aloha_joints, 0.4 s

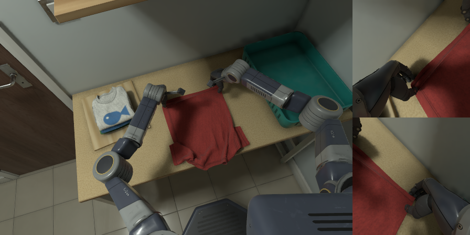R joints 23 72 -82 53 58 -56 24, 680 -146 821, -9 -1 -100, 98 17 -9, 22, tips 15 28 124, 21 64 125, 4 65 125, -12 64 121, -27 65 109. L joints 19 73 -82 52 57 -56 27, 682 116 821, -8 2 -100, -98 18 8, 21, tips 15 -29 124, 21 -64 125, 4 -64 126, -12 -65 121, -28 -66 109. Torso joints 530. Base. Camera 131 126 1687, 46 -4 -88, -26 -96 -9
[0.339, 1.266, -1.433, 0.907, 1.002, -0.969, 0.465, 0.22, 0.015, -0.029, 0.124, 0.021, -0.064, 0.125, 0.004, -0.064, 0.126, -0.012, -0.065, 0.121, -0.028, -0.066, 0.109, 0.405, 1.259, -1.427, 0.929, 1.019, -0.972, 0.419, 0.22, 0.015, 0.028, 0.124, 0.021, 0.064, 0.125, 0.004, 0.065, 0.125, -0.012, 0.064, 0.121, -0.027, 0.065, 0.109, 0.530, 0.000, 0.000, 0.000]

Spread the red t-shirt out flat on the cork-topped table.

[0.353, 1.264, -1.453, 0.922, 0.972, -0.910, 0.495, 0.33, 0.015, -0.023, 0.124, 0.021, -0.071, 0.125, 0.004, -0.071, 0.125, -0.012, -0.071, 0.121, -0.028, -0.073, 0.109, 0.422, 1.261, -1.460, 0.950, 0.990, -0.903, 0.458, 0.33, 0.015, 0.023, 0.124, 0.021, 0.071, 0.125, 0.004, 0.071, 0.125, -0.013, 0.072, 0.121, -0.027, 0.073, 0.109, 0.530, 0.000, 0.000, 0.000]
